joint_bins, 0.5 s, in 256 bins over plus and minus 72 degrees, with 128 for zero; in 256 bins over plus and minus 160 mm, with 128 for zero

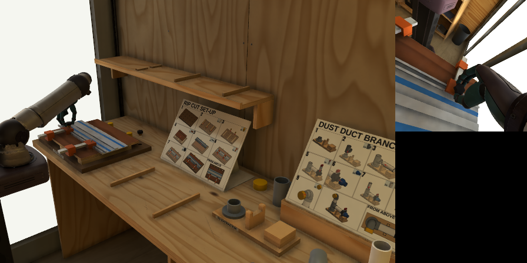R joints -17 72 61 51 -25 98 -117, 439 389 105, 0 0 -100, -100 7 0, 23, tips 15 27 124, 25 65 125, 6 65 125, -10 43 56, -22 42 51. Torso joints 646. Base. Camera -327 -1466 811, 62 69 -37, 75 -67 -1

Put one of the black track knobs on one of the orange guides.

148 119 130 157 139 85 172 24 127 122 129 129 131 129 128 131 130 128 128 128 127 129 127 127 128 128 128
